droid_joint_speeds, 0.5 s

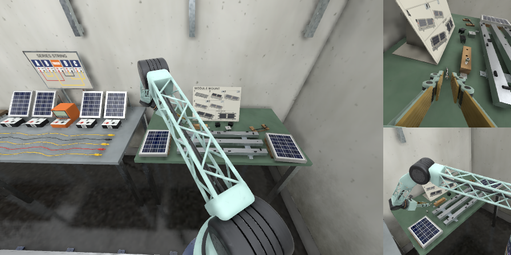R joints 11 69 67 -48 76 -41, 849 -409 869, -43 -66 -62, -84 55 0, 23. Torso joints 166. Base. Camera 45 156 1605, 59 -49 -64, -64 -77 0

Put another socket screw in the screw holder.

[0.03, -0.03, 0.21, -0.16, -0.21, 0.06, 0.87, 0.000, 0.000, 0.000, 0.000]
